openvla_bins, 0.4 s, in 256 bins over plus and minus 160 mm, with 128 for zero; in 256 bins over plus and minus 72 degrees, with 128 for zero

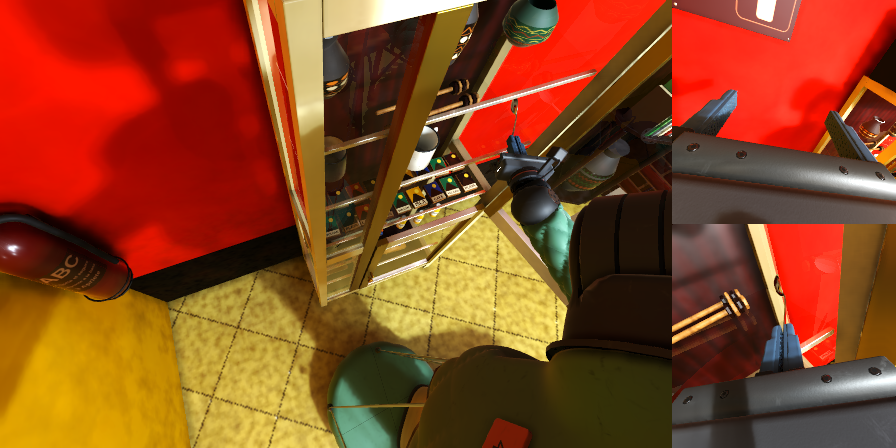R 445 -207 781, 11 -81 57, 99 12 -2, 2. L -516 -2 158, -5 -88 46, 100 -6 -1, 110. Camera 1743, 2 -40 -91

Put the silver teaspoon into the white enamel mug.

115 110 129 129 105 139 0 128 128 128 128 128 128 255
